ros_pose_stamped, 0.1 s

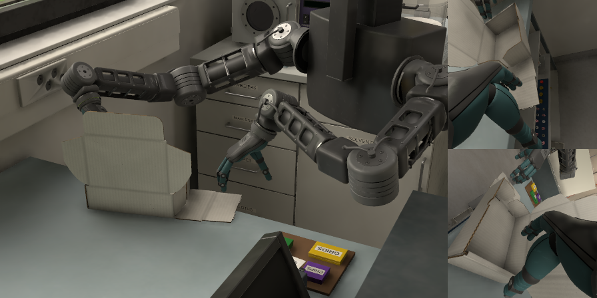R 610 -326 111, 38 25 -89, -46 88 5, 93, tips 15 -7 124, 23 102 125, 6 101 126, -10 40 65. L 341 -81 59, -11 8 -99, -81 57 14, 96, tips 15 12 123, 21 -105 125, 4 -106 125, -13 -107 121. Base. Camera 1294 1048 859, -55 -71 -43, -79 62 -1
right_pose: {position: {x: 0.6103, y: -0.3259, z: 0.1110}, orientation: {x: -0.226, y: 0.946, z: 0.080, w: 0.219}}
right_gripper: {position: 0.0932}
right_thumb: {thumb_x: 0.0148, thumb_y: -0.0065, thumb_z: 0.1244}
right_index: {index_x: 0.0233, index_y: 0.1021, index_z: 0.1253}
right_middle: {middle_x: 0.0063, middle_y: 0.1012, middle_z: 0.1259}
right_ring: {ring_x: -0.0100, ring_y: 0.0399, ring_z: 0.0652}
left_pose: {position: {x: 0.3413, y: -0.0807, z: 0.0586}, orientation: {x: 0.459, y: -0.886, z: -0.063, w: 0.030}}
left_gripper: {position: 0.0960}
left_thumb: {thumb_x: 0.0147, thumb_y: 0.0116, thumb_z: 0.1232}
left_index: {index_x: 0.0212, index_y: -0.1045, index_z: 0.1246}
left_middle: {middle_x: 0.0039, middle_y: -0.1060, middle_z: 0.1254}
left_ring: {ring_x: -0.0128, ring_y: -0.1065, ring_z: 0.1213}
base: {forward: 0.0000, left: 0.0000, turn_left: 0.000}

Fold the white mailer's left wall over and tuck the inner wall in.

right_pose: {position: {x: 0.5973, y: -0.3133, z: 0.1121}, orientation: {x: -0.133, y: 0.977, z: 0.056, w: 0.155}}
right_gripper: {position: 0.0960}
right_thumb: {thumb_x: 0.0146, thumb_y: -0.0120, thumb_z: 0.1230}
right_index: {index_x: 0.0232, index_y: 0.1053, index_z: 0.1249}
right_middle: {middle_x: 0.0063, middle_y: 0.1062, middle_z: 0.1257}
right_ring: {ring_x: -0.0100, ring_y: 0.0399, ring_z: 0.0662}
left_pose: {position: {x: 0.3414, y: -0.0805, z: 0.0587}, orientation: {x: 0.459, y: -0.886, z: -0.063, w: 0.030}}
left_thumb: {thumb_x: 0.0149, thumb_y: 0.0115, thumb_z: 0.1236}
left_index: {index_x: 0.0213, index_y: -0.1063, index_z: 0.1238}
left_middle: {middle_x: 0.0039, middle_y: -0.1062, middle_z: 0.1254}
left_ring: {ring_x: -0.0127, ring_y: -0.1061, ring_z: 0.1218}
